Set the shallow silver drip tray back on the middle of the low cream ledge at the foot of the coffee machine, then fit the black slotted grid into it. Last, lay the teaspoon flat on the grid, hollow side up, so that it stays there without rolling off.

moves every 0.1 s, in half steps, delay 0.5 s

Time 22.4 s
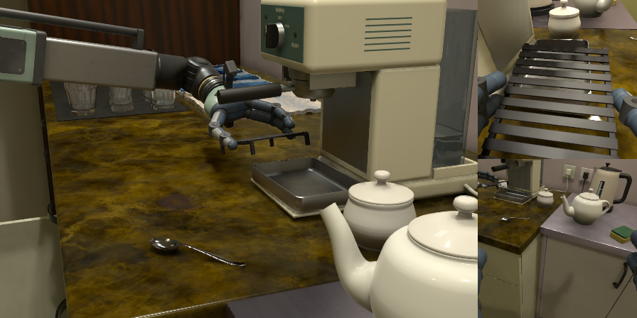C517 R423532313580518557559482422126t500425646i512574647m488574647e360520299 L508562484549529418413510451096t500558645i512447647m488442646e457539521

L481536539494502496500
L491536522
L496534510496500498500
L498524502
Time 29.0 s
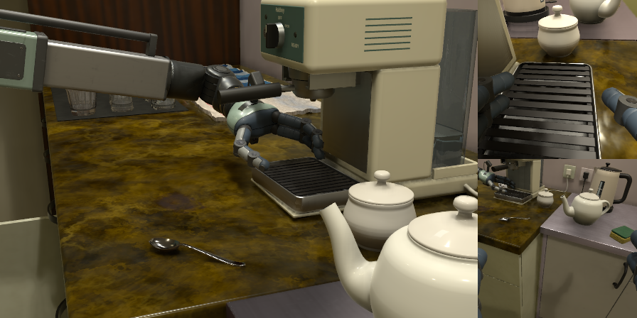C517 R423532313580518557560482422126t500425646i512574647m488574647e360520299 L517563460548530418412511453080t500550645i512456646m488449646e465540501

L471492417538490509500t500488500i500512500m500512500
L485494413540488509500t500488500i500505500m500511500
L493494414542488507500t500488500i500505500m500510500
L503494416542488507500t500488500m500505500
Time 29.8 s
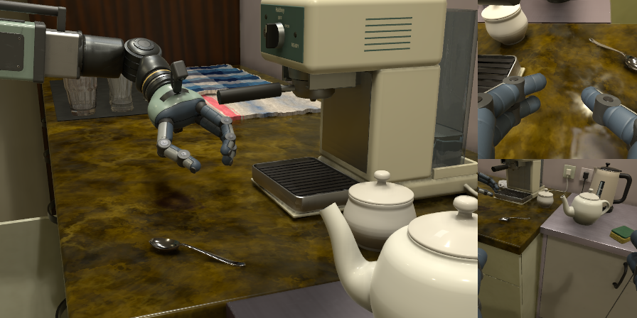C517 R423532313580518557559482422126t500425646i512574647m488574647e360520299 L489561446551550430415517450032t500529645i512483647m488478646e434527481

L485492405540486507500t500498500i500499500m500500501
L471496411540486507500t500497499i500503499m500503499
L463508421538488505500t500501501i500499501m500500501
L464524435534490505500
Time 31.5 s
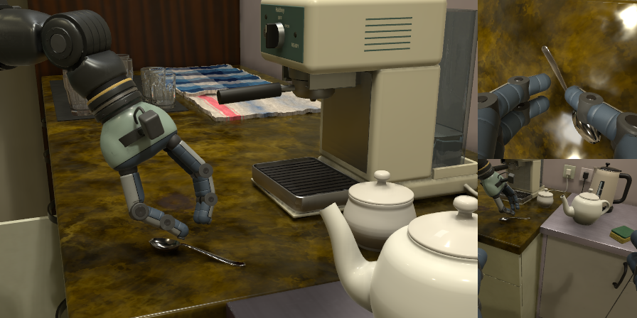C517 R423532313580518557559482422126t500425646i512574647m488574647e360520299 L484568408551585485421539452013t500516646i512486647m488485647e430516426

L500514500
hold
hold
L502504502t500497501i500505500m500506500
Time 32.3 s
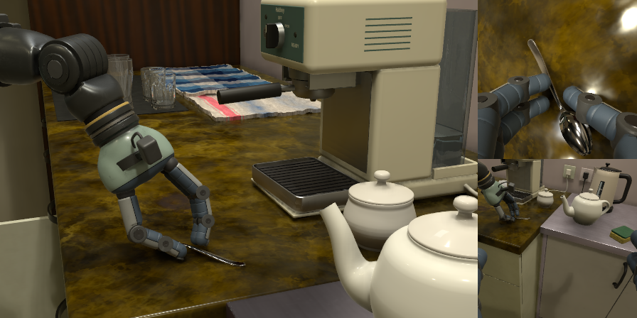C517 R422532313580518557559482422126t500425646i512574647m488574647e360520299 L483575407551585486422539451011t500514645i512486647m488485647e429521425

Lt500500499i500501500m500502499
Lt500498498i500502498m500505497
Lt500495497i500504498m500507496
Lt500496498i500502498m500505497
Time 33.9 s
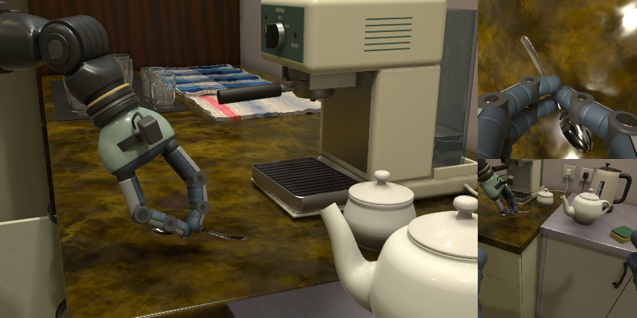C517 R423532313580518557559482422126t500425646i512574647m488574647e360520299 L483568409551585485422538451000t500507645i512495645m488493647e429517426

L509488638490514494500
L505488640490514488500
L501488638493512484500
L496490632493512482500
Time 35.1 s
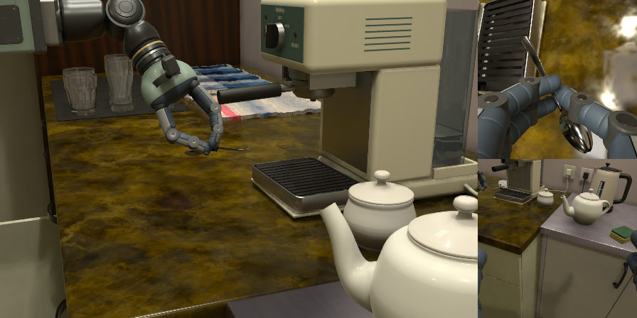C517 R423532313580518557560482422126t500425646i512574647m488574647e360520299 L487560467555576465418543463000t500507645i512495645m488493647e430514479

hold
L512500494500506498500
L528500489502514494500
L551502484504526490500
L567502480506534488500
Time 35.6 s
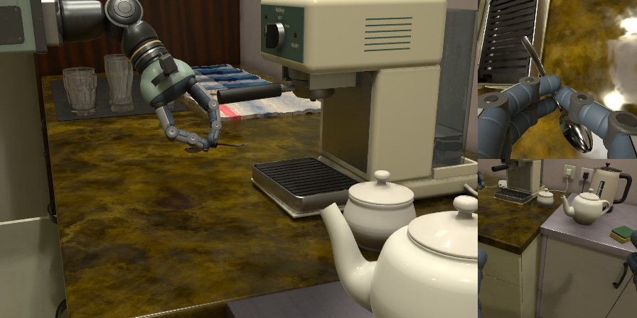C517 R423532313580518557560482422126t500425646i512574647m488574647e360520299 L486560469556575465418544463000t500507645i512495645m488493647e429514482

L577502479506538486500
L579502479506538486500
L579504479506530488500
L575506478504522492500
L573506478
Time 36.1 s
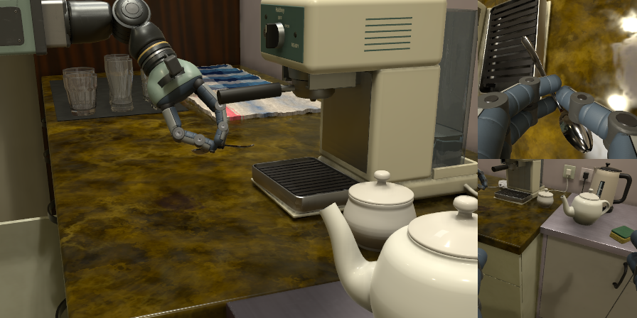C517 R422532313580518557559482422126t500425646i512574647m488574647e360520299 L490560468556574462417547470000t500507645i512495645m488493647e433515483

L567508480
L549512484
L528516491
L512518496
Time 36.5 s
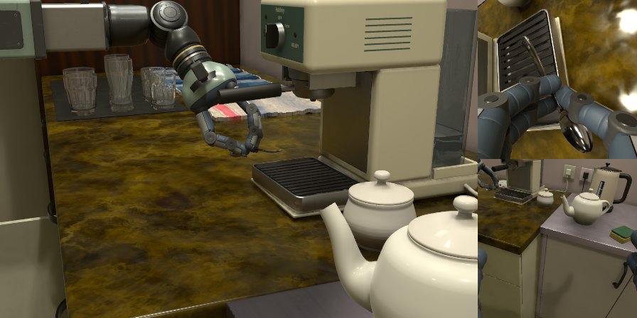C517 R423532313580518557559482422126t500425646i512574647m488574647e360520299 L504561464552572453416554490000t500507645i512495645m488493647e448517485

L504518498m500502499
L500512498t500499500m500501500
Lt500501500i500499500m500499500
Lt500502500i500497500m500498500
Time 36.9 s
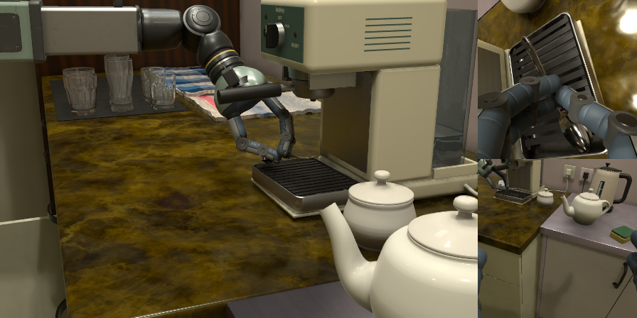C517 R423532313580518557559482422126t500425646i512574647m488574647e360520299 L515563461550571451417555495000t500507645i512495645m488493647e460518484

Lt500502500
Li500498500
hold
Lt500501500
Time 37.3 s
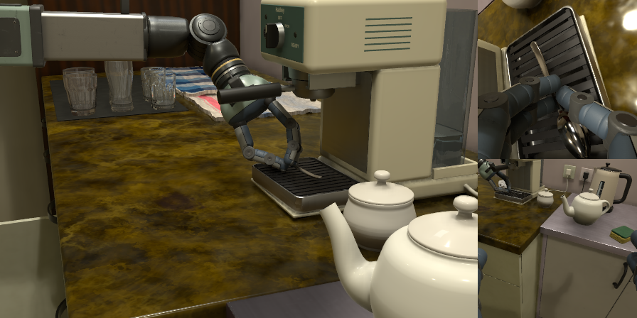C517 R423532313580518557559482422126t500425646i512574647m488574647e360520299 L517566460550571451417555494000t500507645i512495645m488492647e462521484

hold
Lt500501500
hold
Lt500501500
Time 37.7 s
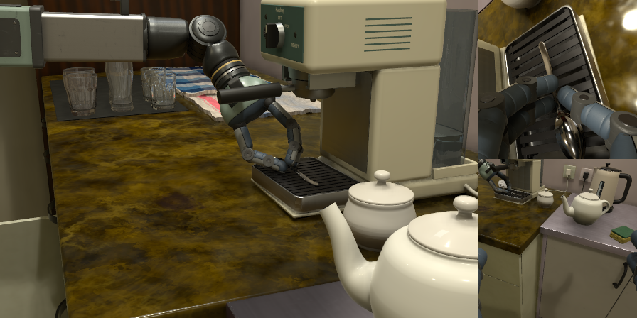C517 R423532313580518557559482422126t500425646i512574647m488574647e360520299 L517566460551571451417555494000t500509645i512493645m488490647e462521483

hold
L500498500
L500494500
L498486500
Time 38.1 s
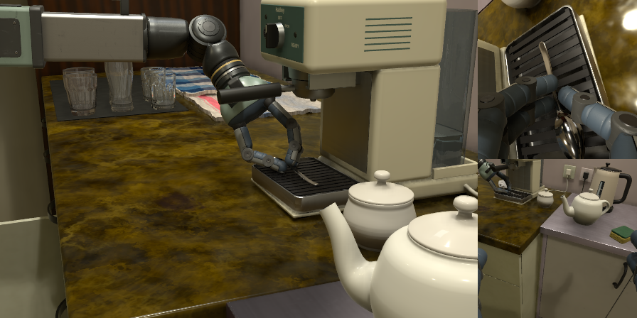C517 R423532313580518557559482422126t500425646i512574647m488574647e360520299 L517566460551571451417555494001t500510645i512493645m488490647e462521483

L494474502
L474466509t500513501i500486501m500487500
L445466518t500518501i500480501m500482500
L417470531
L399474541t500509500
L401478543
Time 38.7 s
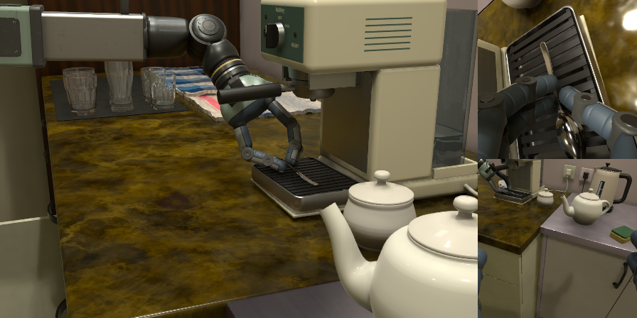C517 R423532313580518557559482422126t500425646i512574647m488574647e360520299 L517566460551571451417555494002t500510645i512493645m488490647e462521484

L417484535i500498500
L445488524500502500500
L472494513
hold
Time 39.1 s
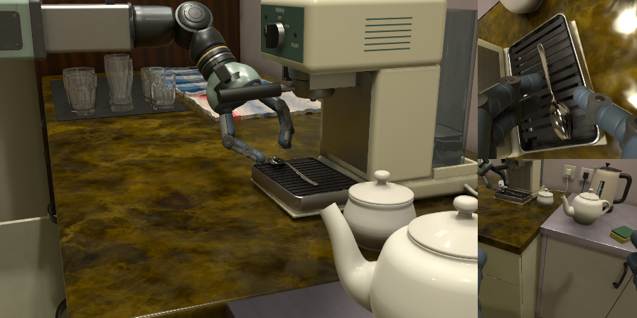C517 R423532313580518557560482422126t500425646i512574647m488574647e360520299 L509561463551571451417555494032t500525646i512477646m488476647e454517485

hold
hold
L486498512t500506500i500494500m500494500
L471498527t500512500i500487500m500487500
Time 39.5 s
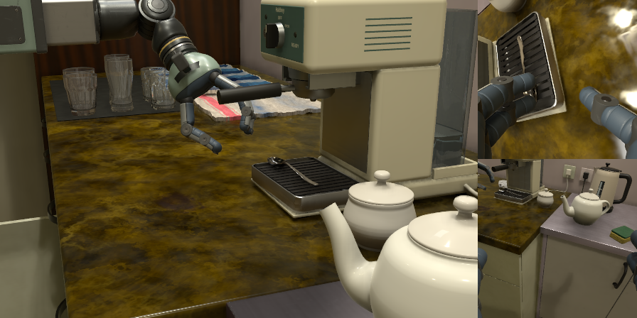C517 R422532313580518557559482422126t500425646i512574647m488574647e359520299 L494558469551571451417556494040t500529646i512472646m488472647e440514490

L453498544t500511500
L442498554
L446498552
L457498541
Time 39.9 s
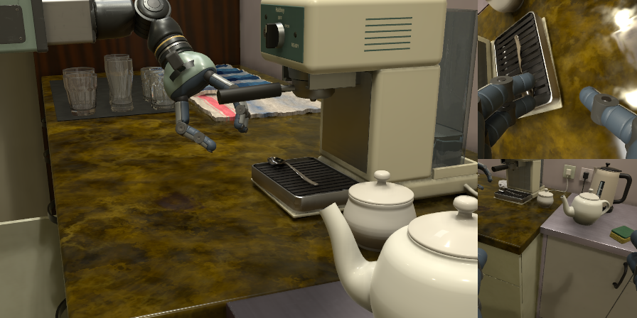C517 R423532313580518557559482422126t500425646i512574647m488574647e360520299 L493557470550571451417556495040t500529646i512472646m488472647e439514490

L475498525
hold
L496498504
hold
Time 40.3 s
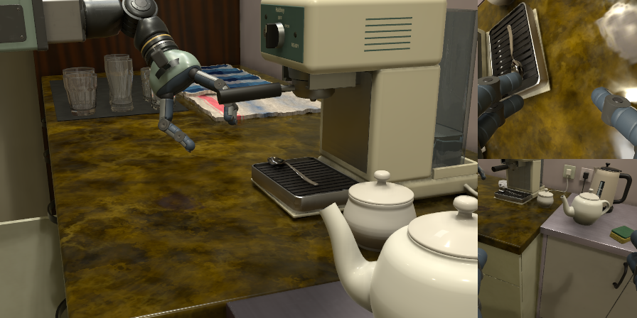C517 R423532313580518557560482422126t500425646i512574647m488574647e360520299 L485557478551571451417556495063t500541646i512460646m488460647e433514495

hold
hold
hold
hold
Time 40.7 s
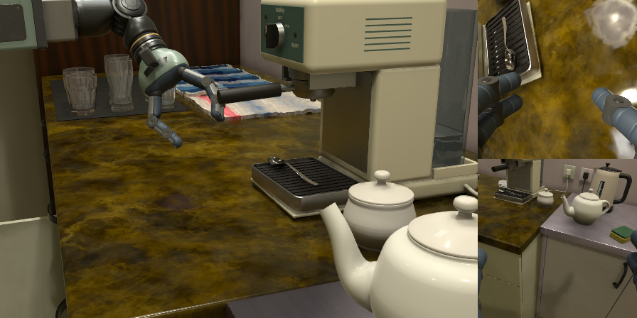C517 R422532313580518557559482422126t500425646i512574647m488574647e359520299 L481557482551571451417556495064t500541646i512460646m488460647e429514499

hold
hold
hold
hold
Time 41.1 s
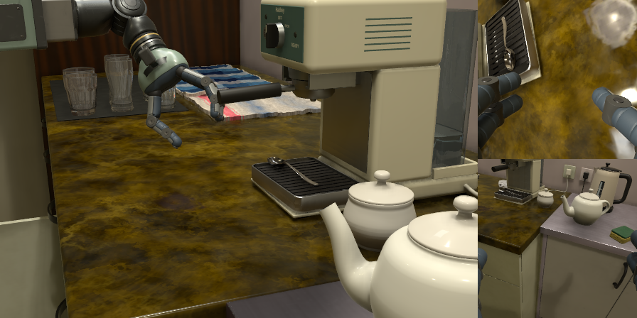C517 R423532313580518557559482422126t500425646i512574647m488574647e360520299 L481557482550571451417555495064t500541646i512460646m488460647e429514499

hold
hold
hold
hold
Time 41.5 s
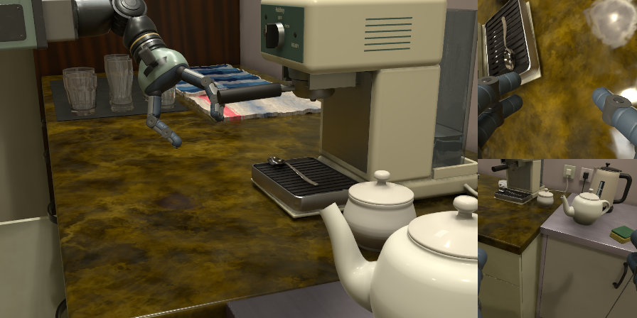C517 R423532313580518557559482422126t500425646i512574647m488574647e360520299 L481557482550571451417555495064t500541646i512460646m488460647e429514499

done
